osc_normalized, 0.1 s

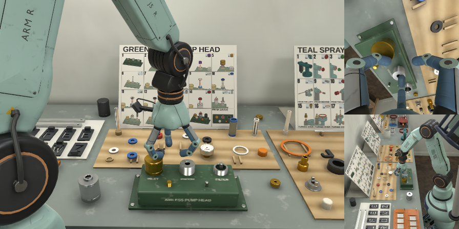R 276 -224 82, 0 0 -100, 64 -77 0, 48, tips 0 -32 132, 28 16 133, -28 16 133. Base. Camera -334 -246 501, 89 3 -45, 3 -100 0

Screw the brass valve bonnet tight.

[-0.049, 0.033, -0.002, 0.000, 0.000, 0.000, 0.31, 0.000, 0.000, 0.000, 0.000, 0.000, 0.000, 0.000, 0.000, 0.000, 0.000, 0.000, 0.000]
